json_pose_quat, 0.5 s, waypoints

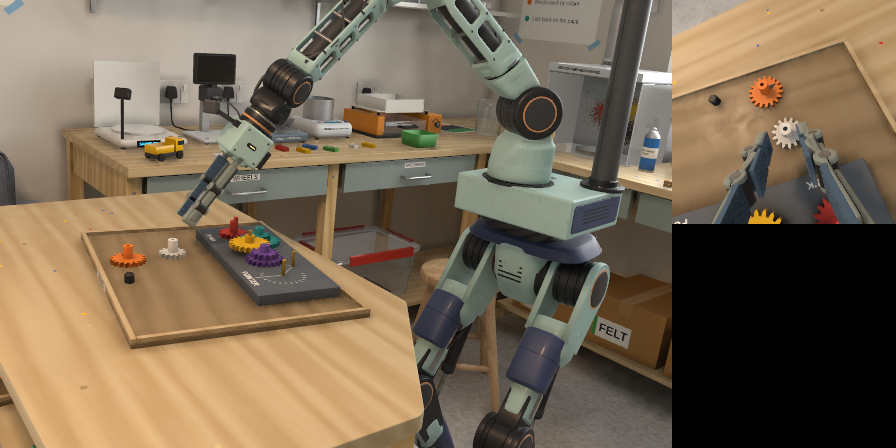R 674 -251 91, 54 -22 -81, -36 -93 1, 32. Camera 1342 765 441, -68 -67 -28, -72 69 8
{"arm": {"position": [0.674, -0.251, 0.091], "rotation": [0.060, 0.936, -0.174, 0.301], "gripper": 0.032}}

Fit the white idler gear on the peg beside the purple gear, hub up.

{"arm": {"position": [0.700, -0.260, 0.052]}}
